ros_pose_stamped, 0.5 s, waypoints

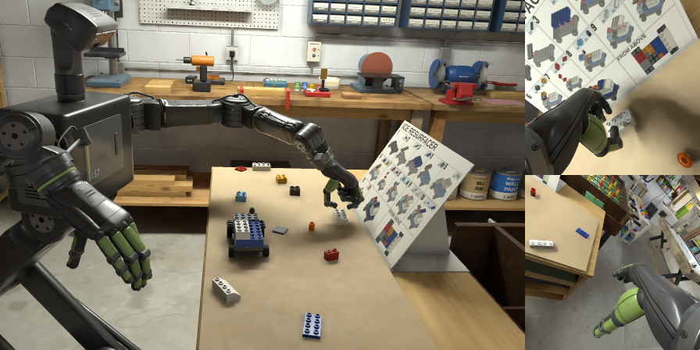R 356 -421 188, 0 0 -100, 100 0 0, 96, tips 15 -12 123, 21 106 124, 4 106 125, -13 107 122, -28 104 102. L 657 262 45, 0 0 -100, -97 -24 0, 14, tips 17 -27 106, 17 -67 108, 6 -43 74, -10 -40 66, -22 -39 59. Base. Camera 710 -975 563, -21 92 -33, 97 24 5
right_pose: {position: {x: 0.3556, y: -0.4208, z: 0.1876}, orientation: {x: -0.707, y: -0.707, z: 0.001, w: 0.001}}
right_gripper: {position: 0.0960}
right_thumb: {thumb_x: 0.0150, thumb_y: -0.0120, thumb_z: 0.1231}
right_index: {index_x: 0.0211, index_y: 0.1057, index_z: 0.1242}
right_middle: {middle_x: 0.0040, middle_y: 0.1063, middle_z: 0.1253}
right_ring: {ring_x: -0.0125, ring_y: 0.1067, ring_z: 0.1216}
right_little: {little_x: -0.0281, little_y: 0.1044, little_z: 0.1022}
left_pose: {position: {x: 0.6568, y: 0.2624, z: 0.0445}, orientation: {x: -0.788, y: 0.615, z: 0.003, w: 0.001}}
left_gripper: {position: 0.0135}
left_thumb: {thumb_x: 0.0168, thumb_y: -0.0268, thumb_z: 0.1060}
left_index: {index_x: 0.0171, index_y: -0.0674, index_z: 0.1082}
left_middle: {middle_x: 0.0065, middle_y: -0.0432, middle_z: 0.0737}
left_ring: {ring_x: -0.0097, ring_y: -0.0399, ring_z: 0.0660}
left_little: {little_x: -0.0215, little_y: -0.0393, little_z: 0.0593}
base: {forward: 0.0000, left: 0.0000, turn_left: 0.000}

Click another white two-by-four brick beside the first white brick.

right_pose: {position: {x: 0.3558, y: -0.4209, z: 0.1875}, orientation: {x: -0.707, y: -0.707, z: 0.000, w: 0.000}}
left_pose: {position: {x: 0.6561, y: 0.2611, z: 0.0277}, orientation: {x: -0.780, y: 0.626, z: 0.002, w: 0.000}}
left_gripper: {position: 0.0141}
left_index: {index_x: 0.0167, index_y: -0.0675, index_z: 0.1082}
left_middle: {middle_x: 0.0065, middle_y: -0.0436, middle_z: 0.0734}
left_ring: {ring_x: -0.0097, ring_y: -0.0399, ring_z: 0.0658}
left_little: {little_x: -0.0213, little_y: -0.0393, little_z: 0.0593}
